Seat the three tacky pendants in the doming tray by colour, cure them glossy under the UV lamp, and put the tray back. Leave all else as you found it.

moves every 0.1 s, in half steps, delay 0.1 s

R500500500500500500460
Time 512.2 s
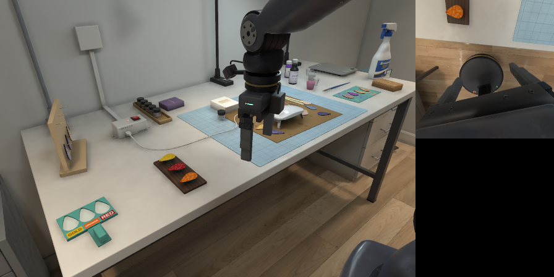C529 R522575374500600500553500585110e558466316

R493502502500502500460
R481504506500504500460
R458508514500508500467
R432512522500512500500
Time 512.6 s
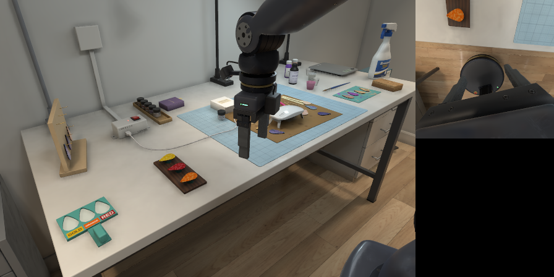C529 R520575375500600500554500584088e557467317

R408518529500516500500
R397522532500520500500
R395528531500520500500
R399534532501518503500
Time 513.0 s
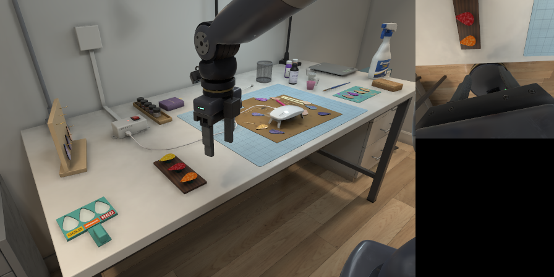C529 R499580381501600500565500576064e545472327

R418542526501516503500
R444550517501512503500
R472546510
R491532503
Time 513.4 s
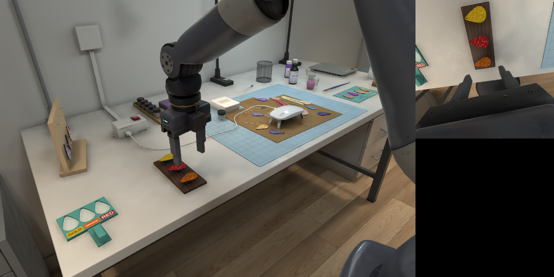C529 R483590386500600500573500569064e532481335

R498516499500500500500
hold
R502500501
hold
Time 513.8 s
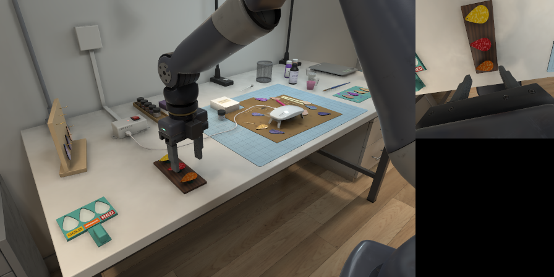C529 R482593386500600500573500569064e529484337

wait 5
R503498499
hold
hold
R502500501500500500495
R501508498
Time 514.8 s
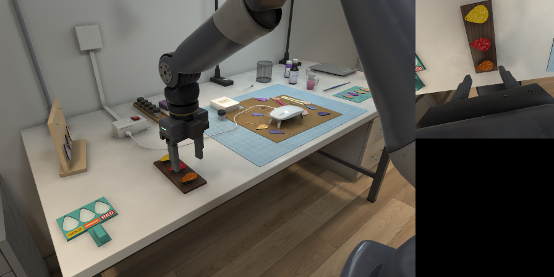C529 R482593386500600500573500569064e530484337

R501518498500502500500
R501532498
R501540498
R500536500
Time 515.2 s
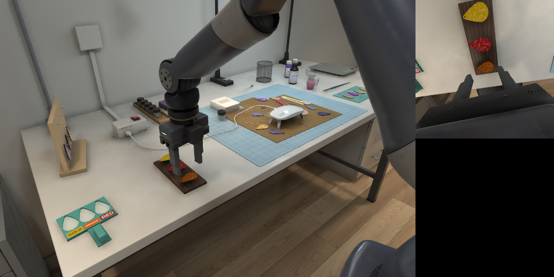C529 R482597386500600500573500568059e528485339

R501526498
R503514499
R503508499
R502504501
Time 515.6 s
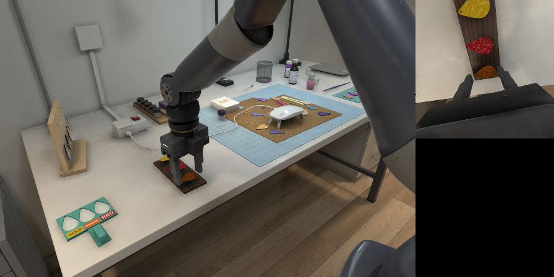C529 R482603386500600500573500568059e526488341

hold
hold
R501498498500502500489
hold
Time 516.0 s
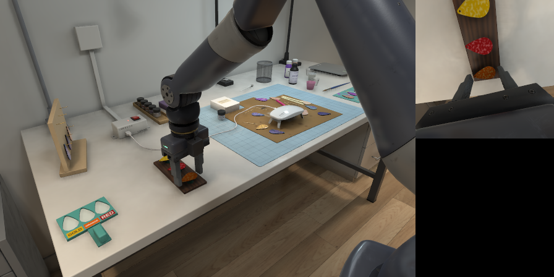C529 R482604386500600500573500568059e526488341

hold
hold
hold
R502498501499500502497
hold
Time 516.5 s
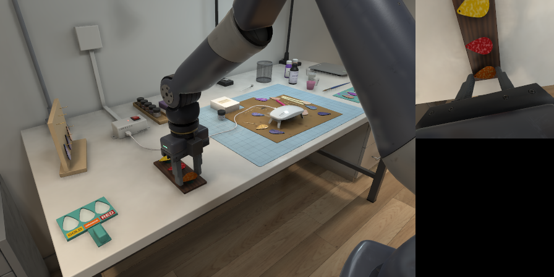C529 R482604386500600500574500567050e526488341

hold
hold
R497488497500502500500
R489474494500508500500
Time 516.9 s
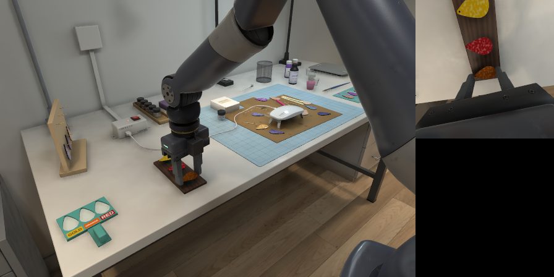C529 R482604386500600500574500567050e526488341

R467468485502526501500
R442470473500548500500
R419480463500566500500
R409494458500574500500
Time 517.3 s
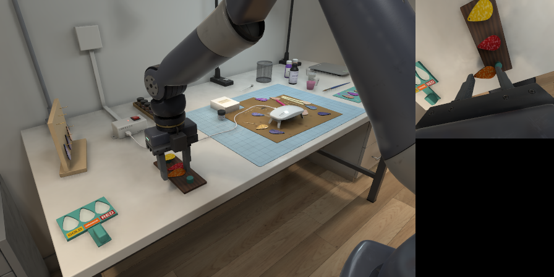C529 R472597382500600500589500546050e524487338

R401500455500580500500
R403498456500580500500
R403498456500580500500
R405498456499578502500
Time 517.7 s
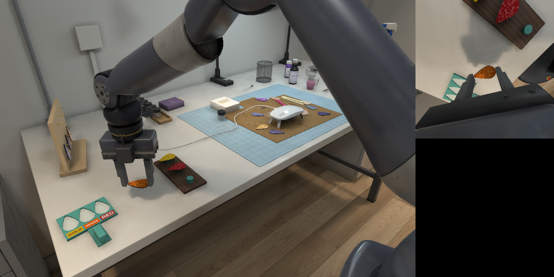C529 R451597372501600500599499488050e513493333

R407500457501578503500
R411502458501574503500
R427510466499560502500
R447518474499546502500
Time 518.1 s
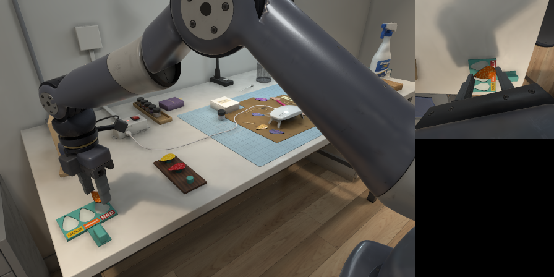C529 R433597364500600500582500442050e502503329

R471522486500528500500
R489520494500512500500
R498512499
hold
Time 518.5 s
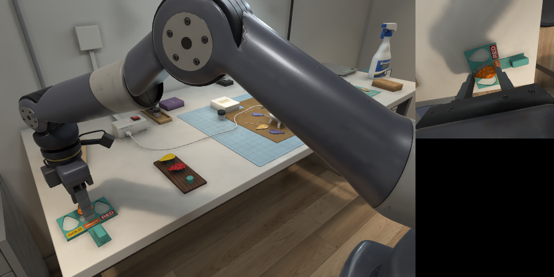C529 R425602360501600500566499425050e496511328

hold
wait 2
R499506504
R498512506500502500500
R498516506
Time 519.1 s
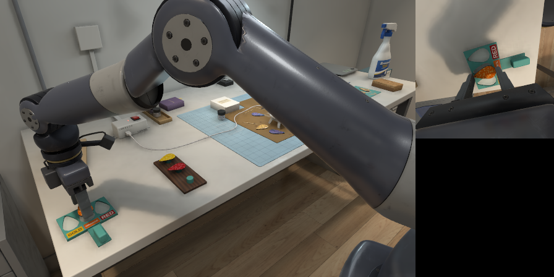C529 R425603360500600500566500425050e496511328

R501516504
R501514503
R502508501
hold
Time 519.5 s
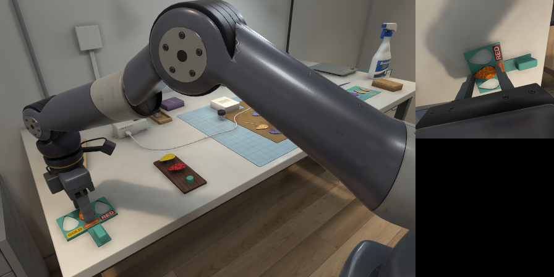C529 R424607361501600500565499424050e495514329

hold
hold
hold
R503498499499500502509
hold
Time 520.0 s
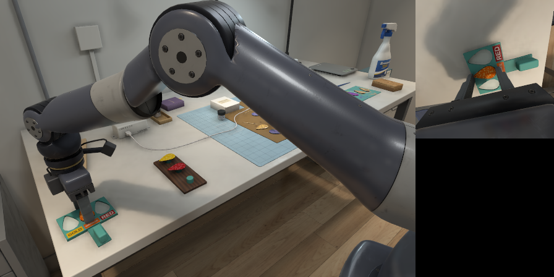C529 R424607361501600500565500424050e495514329

hold
hold
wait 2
R502486501
R504468501
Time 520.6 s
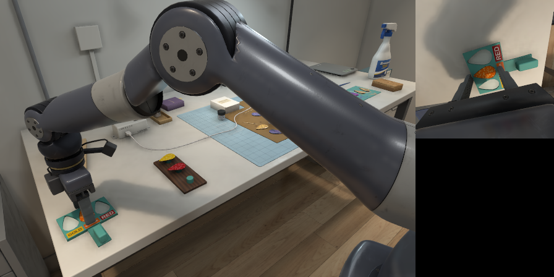C529 R424607361500600500565500424059e495514329

R515446511500490500500
R532436523500476500503
R559448545500456500500
R581472560500438500500
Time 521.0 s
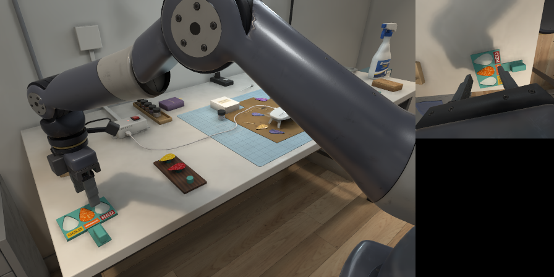C529 R429596365500600500575500433062e499507330

R592490568500428500500
R595496569500426500500
R595498569501426498500
R593498568501428498500
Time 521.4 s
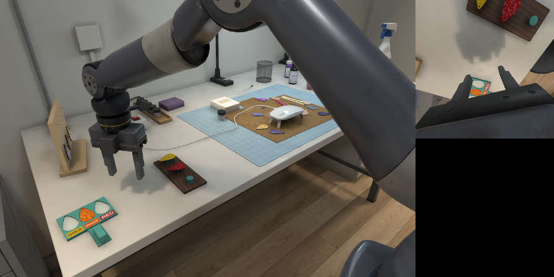C529 R449594380500600500598500480062e510498336

R590500567500428500500
R581500560500434500500
R568504550500446500500
R553510536501460498500
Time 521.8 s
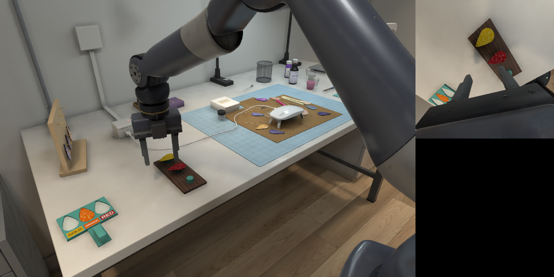C529 R467594394500600500595500531062e520494342

R532514523501476498500
R517514512500488500500
hold
R503502499502498501500
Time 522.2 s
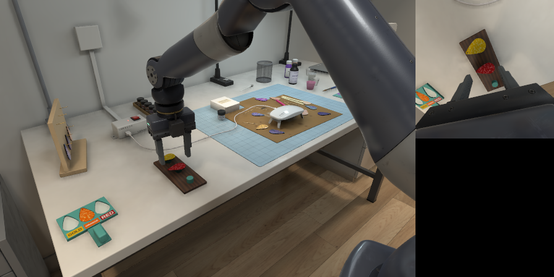C529 R473597398500600500589500546062e523494346

hold
hold
hold
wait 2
R501508498500502500497
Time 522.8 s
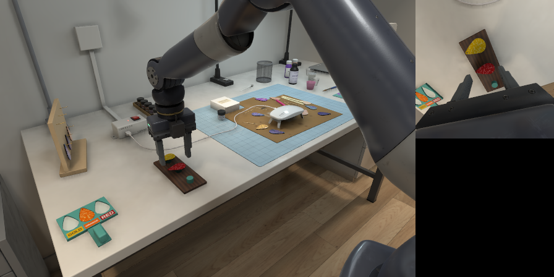C529 R473598398500600500589500546062e523494346

R503520499
R502526501500502500500
R502522501
R501516498
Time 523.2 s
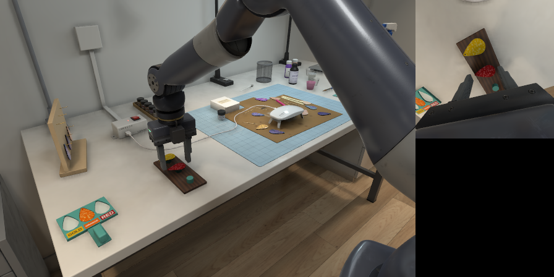C529 R473602398500600500589500545059e522496347

R501510498
hold
hold
R502498501500500500489
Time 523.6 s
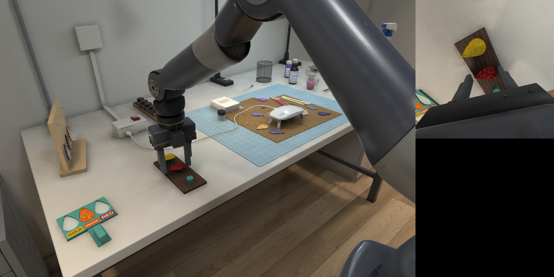C529 R473604398500600500589500545059e521497347

hold
hold
hold
hold
hold
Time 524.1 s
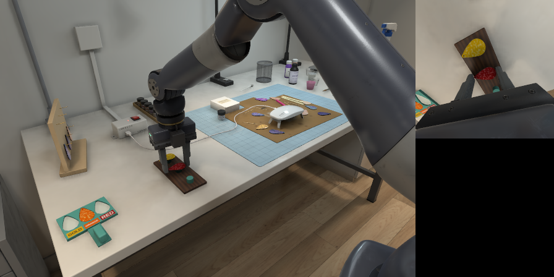C529 R473604398500600500589500545050e521497348

hold
R503498499500500500497
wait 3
R497486497500504500500
R490472491500510500500
R470466476500528500500
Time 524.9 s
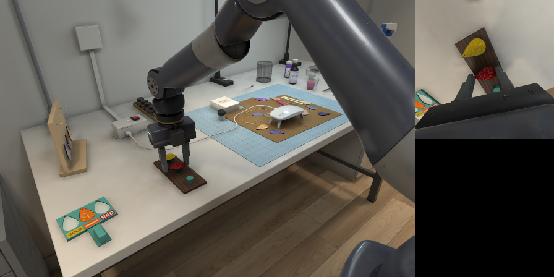C529 R472602398500600500590500543050e521497347

R448470460500548500500
R427480447500566500500
R415492437500578500500
R414500434500580500500
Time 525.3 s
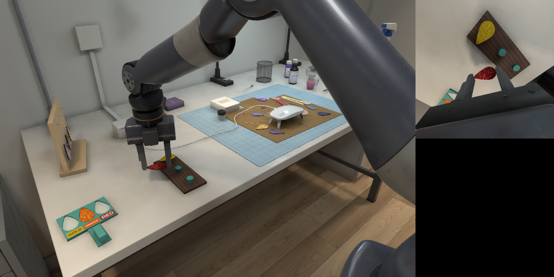C529 R460597388501600500600499504050e517496342

R414500434501580503500
R416498435501580503500
R421500439499576502500
R436510452500562500500
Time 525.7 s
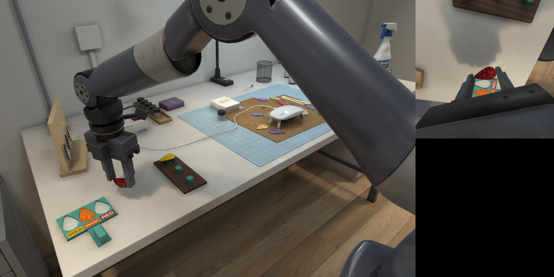C529 R443597376500600500588500453050e507501335

R453518464500546500500
R473522479499528502500
R489520490499512502500
R498512499
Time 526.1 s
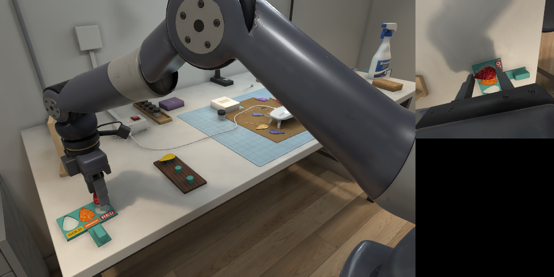C529 R432601367501600500566500425050e500507332

hold
R502498501
hold
hold
R502510501
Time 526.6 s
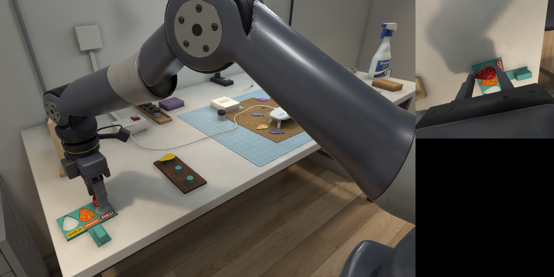C529 R431602367500600500565500424050e500508332

R502522501
R503522499
R502512501
R502506501
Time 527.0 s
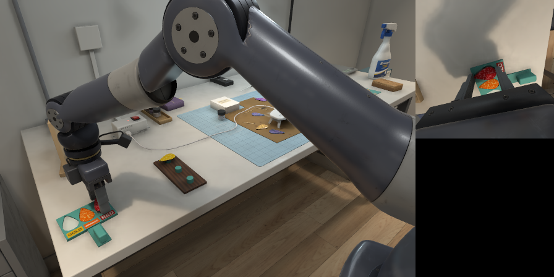C529 R431606367500600500565500424050e499510332

hold
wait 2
R503498499
R503498499500500500509
hold
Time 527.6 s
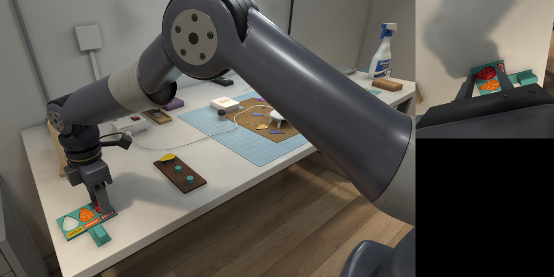C529 R431607367500600500565500424050e499510332

hold
hold
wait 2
R502484501
R503468503500498500500
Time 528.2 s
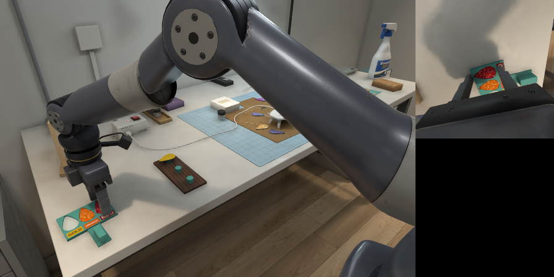C529 R431607367500600500565500424059e499510332

R514446515500486500500
R526436530500468500503
R545450550500446500500
R558476567500430500500
